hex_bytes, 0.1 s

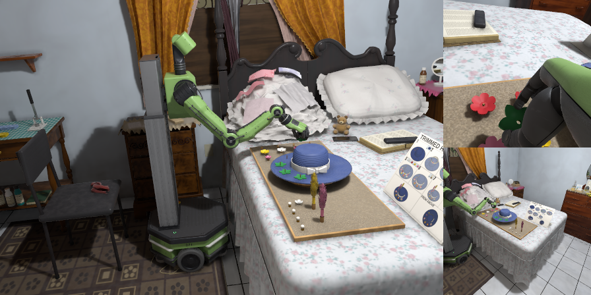R 391 764 2039, 23 92 30, 87 -5 -50, 20, tips 15 21 124, 15 68 125, 7 43 69, -10 41 61. Base. Camera 872, -3 36 93, 100 7 0

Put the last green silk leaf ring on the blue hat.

71481A7757C47F48A1F21800800800800800800800800800800800800800800800
